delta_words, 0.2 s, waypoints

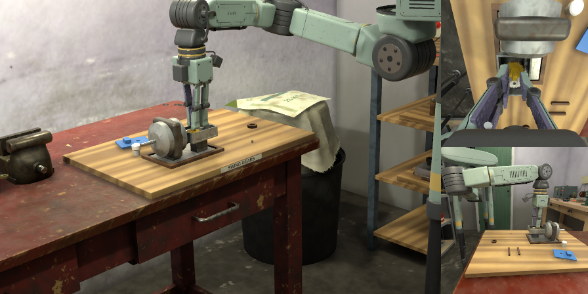R -79 488 1610, 0 100 0, -68 0 73, 17. Base. Camera 588, -1 33 94, 100 4 0

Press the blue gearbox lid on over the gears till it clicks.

R right 0 tipaway 0 open 2 B500500500
